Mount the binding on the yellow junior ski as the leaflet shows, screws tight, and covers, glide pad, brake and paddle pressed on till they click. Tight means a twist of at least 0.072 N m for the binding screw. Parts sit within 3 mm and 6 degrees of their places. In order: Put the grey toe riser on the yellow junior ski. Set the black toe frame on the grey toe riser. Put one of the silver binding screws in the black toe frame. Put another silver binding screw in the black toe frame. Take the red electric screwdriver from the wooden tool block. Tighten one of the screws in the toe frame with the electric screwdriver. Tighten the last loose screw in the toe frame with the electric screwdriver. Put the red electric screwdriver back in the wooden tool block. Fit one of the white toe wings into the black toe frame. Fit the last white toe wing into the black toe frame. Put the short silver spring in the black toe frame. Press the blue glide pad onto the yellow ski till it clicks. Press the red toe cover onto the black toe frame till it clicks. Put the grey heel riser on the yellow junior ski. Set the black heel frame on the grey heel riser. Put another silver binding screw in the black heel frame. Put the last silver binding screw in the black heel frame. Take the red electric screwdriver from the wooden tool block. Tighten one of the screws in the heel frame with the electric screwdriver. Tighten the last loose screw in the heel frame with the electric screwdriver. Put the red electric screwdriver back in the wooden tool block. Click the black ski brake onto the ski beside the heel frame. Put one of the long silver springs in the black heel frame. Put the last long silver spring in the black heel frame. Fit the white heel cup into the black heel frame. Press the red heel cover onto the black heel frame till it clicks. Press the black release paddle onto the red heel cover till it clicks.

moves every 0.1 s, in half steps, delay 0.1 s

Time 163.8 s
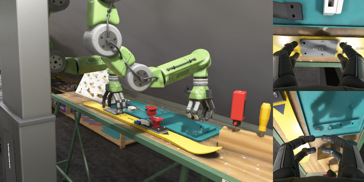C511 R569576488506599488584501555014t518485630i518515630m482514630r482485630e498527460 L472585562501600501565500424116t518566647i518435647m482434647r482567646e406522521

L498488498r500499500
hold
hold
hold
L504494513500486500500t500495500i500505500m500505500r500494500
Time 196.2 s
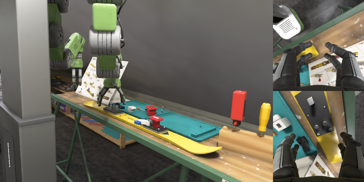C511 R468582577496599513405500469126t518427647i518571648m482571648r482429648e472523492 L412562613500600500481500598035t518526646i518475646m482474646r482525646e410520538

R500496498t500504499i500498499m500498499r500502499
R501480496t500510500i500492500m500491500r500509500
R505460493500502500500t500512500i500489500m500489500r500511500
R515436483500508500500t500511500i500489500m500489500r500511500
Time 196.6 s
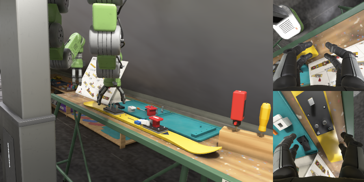C511 R468579577496599513405500469119t518433647i518568647m482568647r482432647e472522492 L412562613500600500481500598035t518526646i518475646m482474646r482525646e410520538

R528420471498516500500i500490499m500489499r500511499
R547410456498526500500t500505499i500490499m500489499r500510499
R564410443496536499500t500504500i500490500m500489500r500511500
R576418431496544499500t500506500i500488500m500488500r500512500
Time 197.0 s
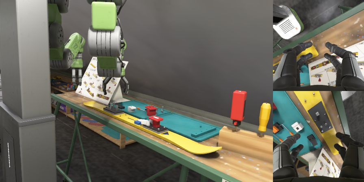C511 R475562571498599514401500483095t518443647i518554647m482554646r482446646e474521488 L412562613500600500481500598035t518526646i518475646m482474646r482525646e410520538

R583428426496546499500t500507500i500495500m500494500r500506500
R588438423494548501500t500508500i500496500m500495500r500505500
R590446421494550501500t500508500i500496500m500497500r500503500
R593454418494552501500t500498500i500497500m500497500r500503500
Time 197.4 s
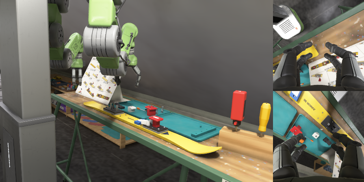C511 R493548556501599512401499516079t518451647i518547647m482545646r482454647e478518480 L412562613500600500481500598035t518526646i518475646m482474646r482525646e409520538

R595458416494552499500t500497500i500496500m500496500r500504500
R595464416494554499500t500502500i500499500m500499500r500501500
R598468415494554501500t500506500i500499500
R598472413494554501500
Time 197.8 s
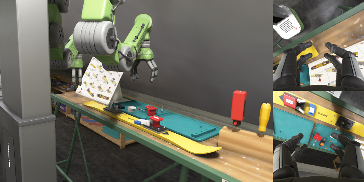C511 R512540539505600509414500552075t518453647i518543647m482542647r482458647e482513471 L412562613500600500481500598035t518526646i518475646m482474646r482525646e409520539

R598476411496556501500t501500500i500497500m500498500r500502500
R600480411496556501500t500501500i500499500m500501500r500499500
R600484413496556501500i500501500
R600486411496556501500i500501500m500501500r500499500
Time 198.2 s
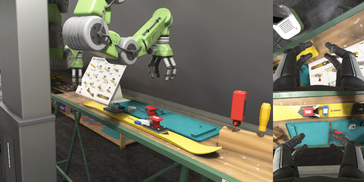C511 R533535521505600505441499580070t518456647i518542647m482542647r482458647e486506464 L412562613500600500481500598035t518526646i518475646m482474646r482525646e409520539

R600490411496556501500
R600492411498556502500
R600494411498556502500
R601498409498556502500
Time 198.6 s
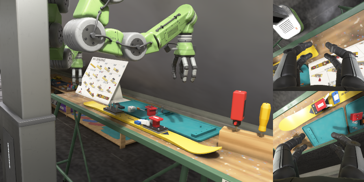C511 R554533503504600501477500597070t518456647i518543647m482543646r482457647e492501462 L412562613500600500481500598035t518526646i518475646m482474646r482525646e409520539

R601500409498554502500
R601498409498556502500
R600498411500556502500e572480487
R598500413500554502500e570470483 Le500500500
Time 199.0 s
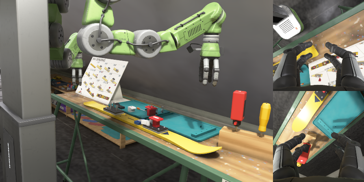C511 R574533485501600499516501599070t518456647i518543647m482543646r482457647e505499461 L412562613500600500481500598035t518526646i518475646m482474646r482525646e409520539

R591500417500550500500
R574498433500542500500
R557498446500534498500
R540498461498524498500
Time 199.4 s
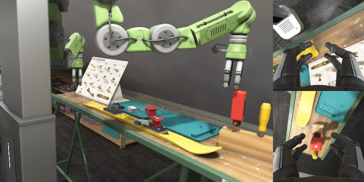C511 R592533470498600500547501588070t518456647i518543647m482543646r482457647e520494457 L413562613500600500481500598035t518526646i518475646m482474646r482525646e409520538

R528498473498516498500
R513498486500508498500
R503498494500504498500
R498498498
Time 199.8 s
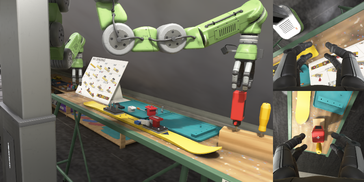C511 R597533466499600500556501583070t518456647i518543647m482543646r482457647e525494455 L413562613500600500481500598035t518526646i518475646m482474646r482525646e409520538

hold
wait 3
R496498501
hold
hold
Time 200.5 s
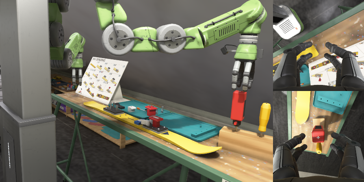C511 R597533466499600500556501583070t518456647i518543647m482543646r482457647e525494455 L413562613500600500481500598035t518526646i518475646m482474646r482525646e409520538

hold
R496518499
R496538499500502500500e494520501
R496564499e490532500
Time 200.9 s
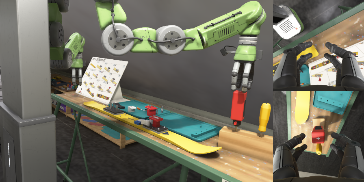C511 R597535466499600499556501583070t518456647i518543647m482543646r482457647e525495455 L412562613500600500481500598035t518526646i518475646m482474646r482525646e409520538

R498580500
R498580500
R498568500
R496554497
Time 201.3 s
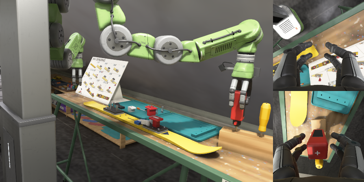C511 R597551466499600499557501582070t518456647i518543647m482543646r482457647e523503455 L413562613500600500481500598035t518526646i518475646m482474646r482525646e409520538

R496538497
R498518498
hold
R498498500
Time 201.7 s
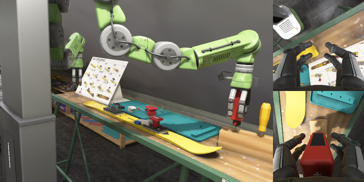C511 R597558466499600499557501582070t518456647i518543647m482543646r482457647e522508455 L412562613500600500481500598035t518526646i518475646m482474646r482525646e409520539

hold
Rt500503500i500497500m500497500r500503500
Rt500505500i500495500m500495500r500505500
Rm500495500r500505500
Rt500505500i500495500m500495500r500505500
Rt500505500i500495500m500495500r500505500
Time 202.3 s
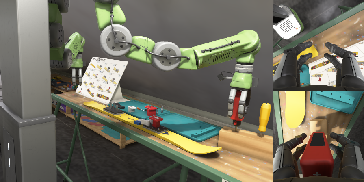C511 R597558466499600499557501582063t518461647i518539647m482539647r482461647e522508455 L413562613500600500481500598035t518526646i518475646m482474646r482525646e409520539

Rt500505500i500495500m500495500r500505500
Rt500505500i500495500m500495500r500505500
Rt500505500i500495500m500495500r500505500
Rt500506500i500495500m500495500r500505500
